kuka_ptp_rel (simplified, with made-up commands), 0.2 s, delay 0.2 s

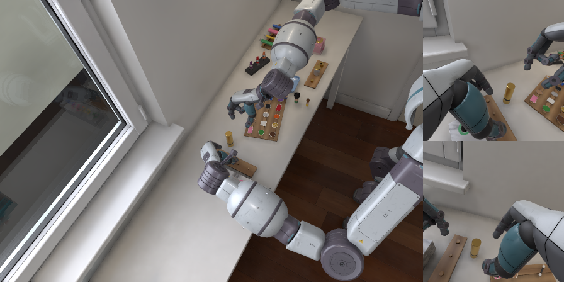R joints 102 16 -97 105 37 -80 116, 681 185 164, 6 28 -96, 97 -23 0, 33, tips 21 21 153, 22 94 155, 8 54 93. L joints 40 46 -9 94 85 -71 1, 681 331 130, -22 -54 -81, -94 34 3, 45, tips 22 -13 153, 21 -102 155, 8 -54 93. Torso joints 483. Base. Camera 308 856 1275, 33 -41 -85, -89 -43 -14

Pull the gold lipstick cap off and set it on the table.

R: PTP_REL {A1 -0.48, A2 -0.43, A3 0.03, A4 -1.33, A5 -0.26, A6 0.91, A7 -0.14}
R: GRIP(33.6)
L: PTP_REL {A1 1.79, A2 -1.59, A3 -0.87, A4 -2.64, A5 0.90, A6 -0.82, A7 -1.53}
L: GRIP(45.1)
